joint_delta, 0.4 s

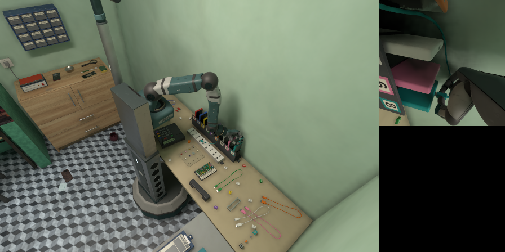R joints 52 65 113 -68 -62, 403 -471 174, -1 -84 -55, 98 -11 14, 0, tips 14 34 107, 19 54 109, 7 45 63. Torso joints 806. Base. Camera -452 -838 1249, 48 49 -73, 73 -69 1

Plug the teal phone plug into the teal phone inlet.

R503505502487563500t506521486i505478483m500500500 B500500500
